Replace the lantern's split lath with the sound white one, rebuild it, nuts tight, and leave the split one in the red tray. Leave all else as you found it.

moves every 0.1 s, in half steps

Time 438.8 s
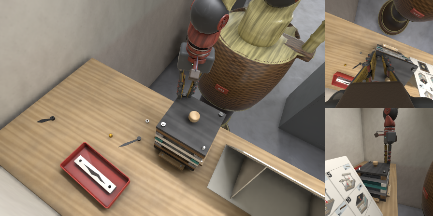C556 R526621355500600500600500497020e571467396

R500498502500376500500
R500498502500374498500
R500496502500374498500
R500498502500374498500
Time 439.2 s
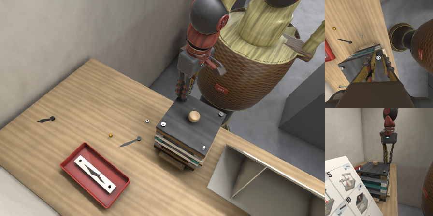C556 R526621355500600500565500576020e571467396

R500498502500374500500
R501498504500374500500
R500496502500376500500
R500496502500376498500
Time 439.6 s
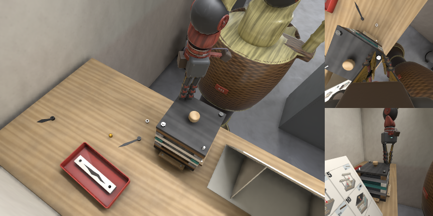C556 R526621355500600500481500598020e571467396

R500496502500374498500
R500498502500374500500
R500498502500374500500
R501498504500374500500
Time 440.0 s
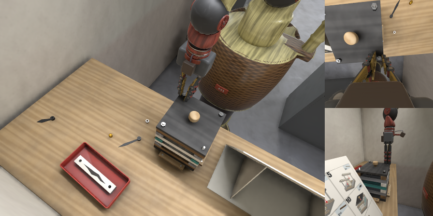C556 R526622355500600500411500546020e571467396

R501496504500374498500
R500496502500376498500
R500496502500376500500
R500498502498374500500
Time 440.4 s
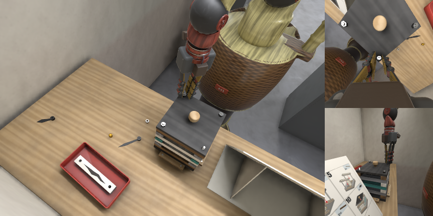C556 R526621355500600500408500460020e571467396

R502498502500374500500
R500498502500374500500
R500496502500378500489
R500496502500392500500
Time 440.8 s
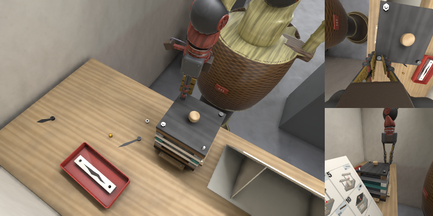C556 R526621355500600500472500404020e571467396

R500498502500410500500
R500498502500446500500
hold
hold
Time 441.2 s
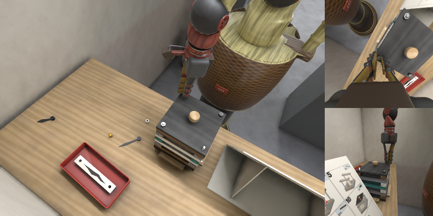C556 R526622355500600500505500400013e571467395

hold
hold
R503496504500500500495
hold
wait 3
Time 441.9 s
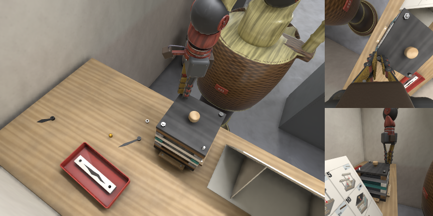C556 R526622355499600500504500400012e571467396

hold
hold
R501496504500500498500
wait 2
R503496504500548500500
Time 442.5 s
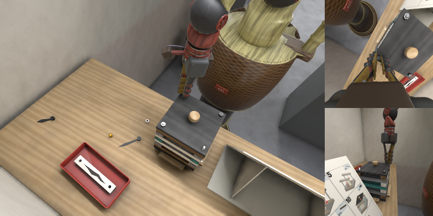C556 R526622355500600500505500400012e571467396

R503496504500598500500
R503496504500622500500
R503496504500622500500
R503496504500622500500
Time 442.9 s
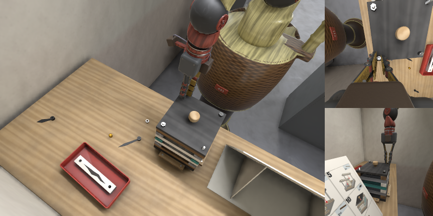C556 R526622355500600499435499424012e571467396

R503496504502624500500
R503496504502624500500
R503496504500624500500
R503496504500624500500
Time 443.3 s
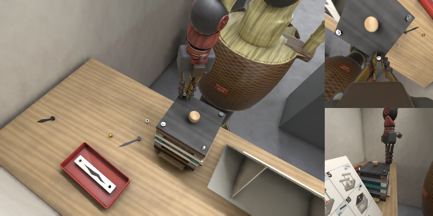C556 R526622355500600500400500501012e571467396

R503496504500624500500
R503496504500624500500
R503496504500624500500
R503496504500622500500
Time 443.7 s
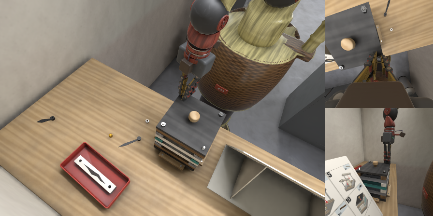C556 R526622355499600500437500578012e571467396

R503496504500622500500
R503496504500624500500
R503496504500624500500
R502496502500624500500
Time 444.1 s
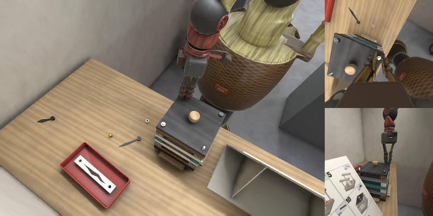C556 R526622355500600500519500598012e571467396

R502496502500624500500
R502496502498624500500
R502496502498622502500
R502496502500622502500
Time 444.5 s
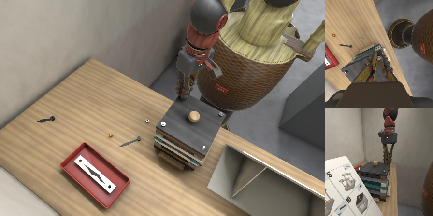C556 R526622355500600500588500548012e571467396

R502496502500622500500
R502496502500622500500
R502496502500614500510
R502496502500574500507
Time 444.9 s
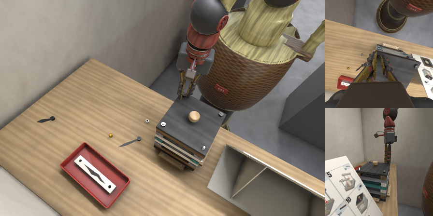C556 R526622355500600500594500466012e571467395

R503496504500530500500
hold
hold
hold
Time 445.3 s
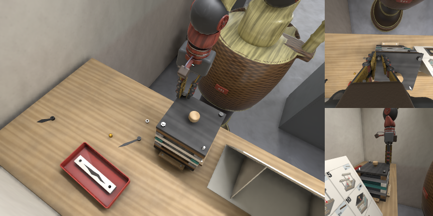C556 R527622355500600500589500454019e571467396

hold
R498498500
hold
R500498502
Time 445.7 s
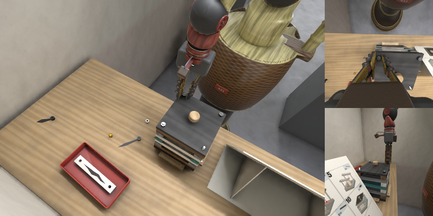C556 R526622355500600500589500454020e571467395

hold
R500496502498492500500
R500496502498450500500
R501498504500404500500
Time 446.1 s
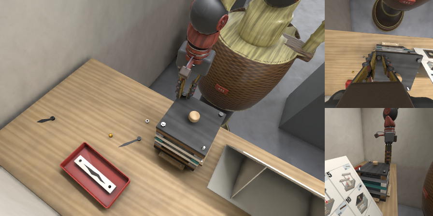C556 R526622355500600500594500466020e571467396

R503498504500380500500
R502498502500376500500
R500496502500374500500
R500498502500374498500
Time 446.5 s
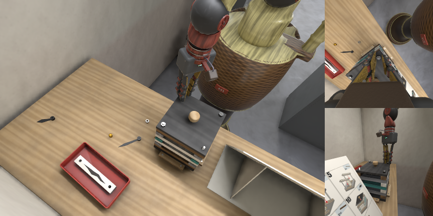C556 R526622355499600500586501550019e571467396

R500498502500374498500
R500498502500374500500
R500496502500374500500
R501496504500376500500
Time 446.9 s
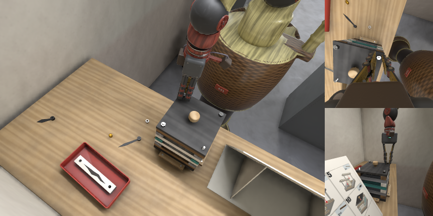C556 R526622355500600500514500599019e571467396

R501496504500376500500
R500498502500374500500
R500498502500374500500
R500498502500374500500
